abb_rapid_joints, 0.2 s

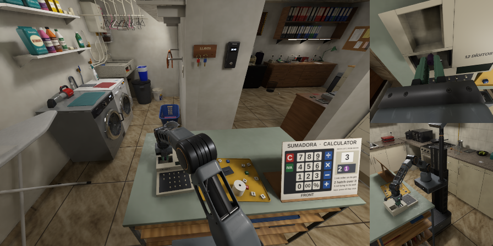R joints -25 46 75 0 59 -159, 564 234 80, -1 0 -100, 7 -100 0, 14. Torso joints 497. Base. Camera 28 159 702, 82 -7 -57, -9 -100 0
MoveAbsJ [-24.9,46.2,75.2,0.2,59.1,-159.0], vmax, fine, tool0;
g_MoveTo 14.3;
Set_torso [496.9];
Set_base [0.0,0.0,0.0];

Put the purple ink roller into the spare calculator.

MoveAbsJ [-24.8,47.0,75.0,0.2,58.3,-158.6], vmax, fine, tool0;
g_MoveTo 0.3;
